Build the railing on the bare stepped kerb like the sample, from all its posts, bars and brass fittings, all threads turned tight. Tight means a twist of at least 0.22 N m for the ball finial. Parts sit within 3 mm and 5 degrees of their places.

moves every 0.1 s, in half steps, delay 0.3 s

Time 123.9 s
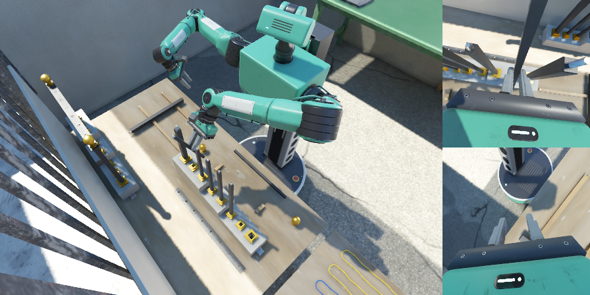C556 R451743510550586497494500400040e459704596 L464708383452578459435500576011e559631353

L500494497481498521500
L500494497481498521500e481492521
L501496499485500516500
L504500498492500509500
R503496500 L504506498
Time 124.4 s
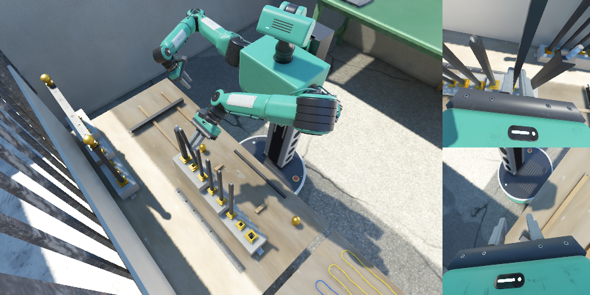C556 R451743510550586497494500400040e459704596 L463707382439559447435500576011e556628357

L503508500
R503498500 L503506500
L504506501
L504508501
L504508498
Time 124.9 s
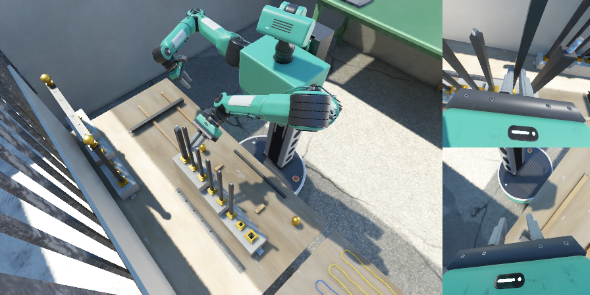C556 R451743510550586497494500400040e459704596 L463709382435550443435501576011e553628359

L504508498
L504508498
L504508498
L503506500
L504508501
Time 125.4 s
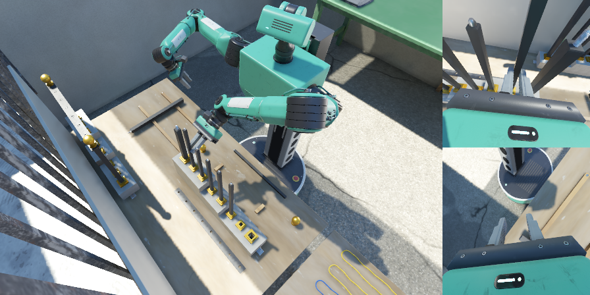C556 R451743510550586497494500400040e459704596 L463712382435550443435501576011e551630358

L504508501
L503506500
hold
hold
hold
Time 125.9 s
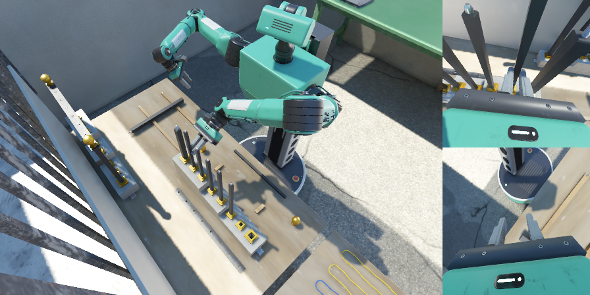C556 R451743510550586497494500400040e459704596 L463714382434550443435500576011e550631358

L506518500
L506538500e473520500
L503544500e469522501
L503536500e475520501
L503518500e484512499
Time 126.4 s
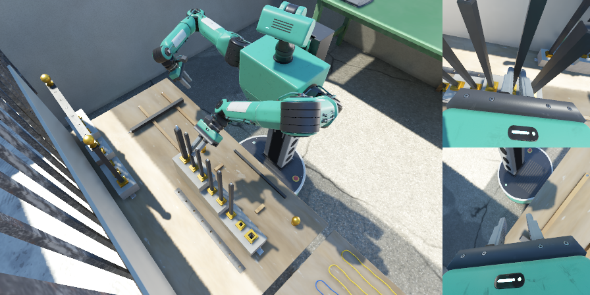C556 R451743510550586497494500400040e459704596 L463718382434550443435500576012e548633358

L504504501499500501524e493504499
Le497500500
L504500501500500500500
L503498500
L506496503
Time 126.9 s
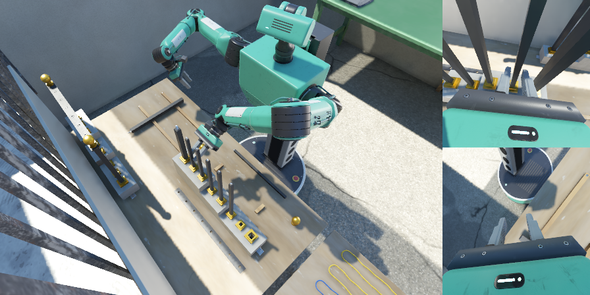C556 R451743510550586497494500400040e459704596 L463725382434550443435500576036e543637358

L523490516
L541484532503500500500
L554484544507494498500
L562494551514484494500e495484523
L563510555524474489500e483494522
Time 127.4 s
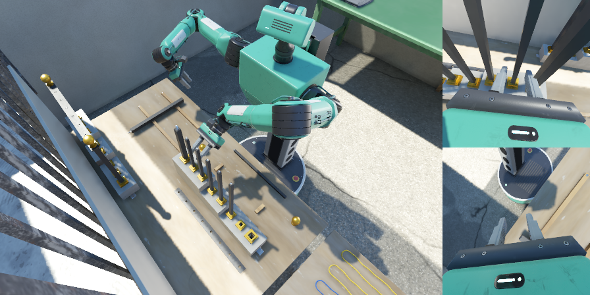C556 R450743510550586497494500400040e459704596 L466724385434550443435500576036e543636358

L565524557532464486504e474506517
L565532557533456484500
L562534554530454484500
L561534555528454485500
L559534554526454483500
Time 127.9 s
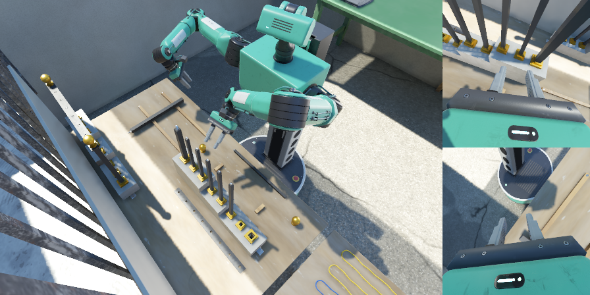C556 R451743510550586497494500400040e459704596 L483726399453566442419493558040e542633363

L553536549522458485500
L549538542516464488500e465526514
L537538531511472491500e469524513
L525534520508482494500e476524508
L513520509504490496500
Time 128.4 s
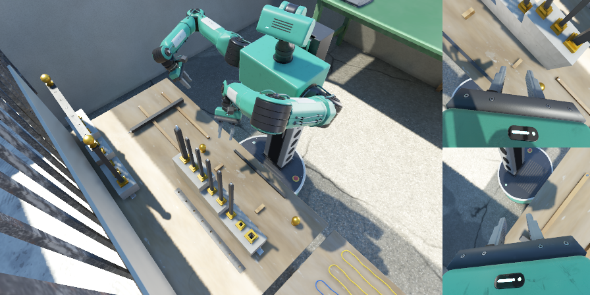C556 R451743510550586497494500400040e459704596 L498735413487584447402497519040e531640367

hold
hold
hold
B500500503
B501498510
L503500500 B502495521
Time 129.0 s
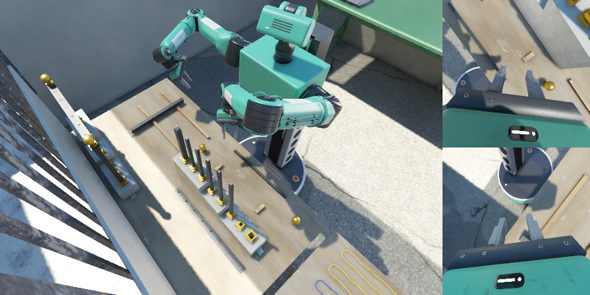C556 R451743510550586497494500400040e459704596 L502741417497586450400501507040e526644369

B503492533
B504490543
L503498500 B505489552
B505487560
B506486567
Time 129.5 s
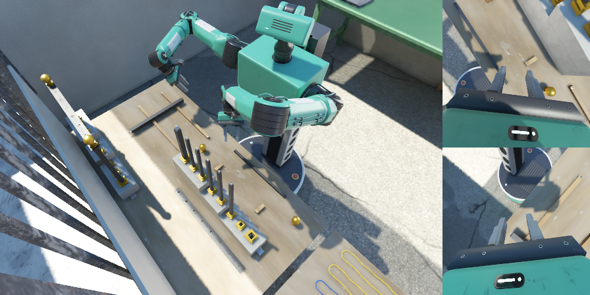C556 R445743500550586502504500400040e445704586 L505741412502586450400501497040e533644367

B507484573
B507483576
B507483577
B507484577
B507484576
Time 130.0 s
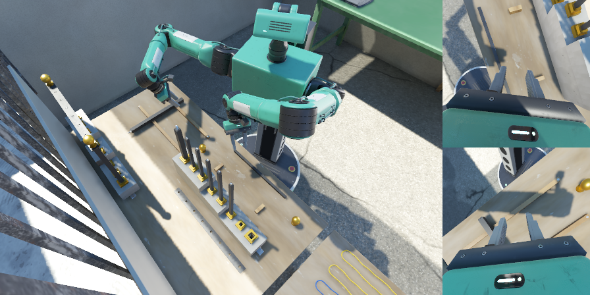C556 R436743474548586514527500404040e419704562 L514741403514586452403501474040e550644365

B507485572
B507486567
B506487559
B504488552
B503491542
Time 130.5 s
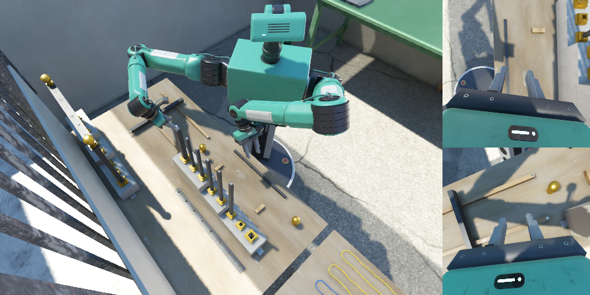C556 R433743437542586528555500416040e388704512 L530741394528587458416501446040e578644369

B503493531
B502495520
B501498509
hold
hold
